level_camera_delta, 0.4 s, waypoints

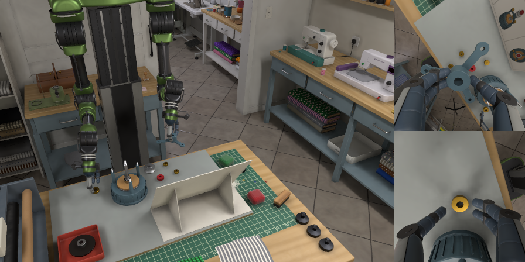R -494 1078 1163, 0 100 1, -4 -1 100, 47, tips 0 -33 145, 12 32 146, -12 32 147. L -119 887 1305, 0 100 3, -18 3 -98, 34, tips 0 26 145, 12 -25 147, -12 -25 147. Base. Camera 1971, 0 55 83, 100 0 0

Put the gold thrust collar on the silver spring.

R500524500500500500482t500511500i500488500m500488500 L499500500500501500485t500486496i500510497m500513496 B500500500
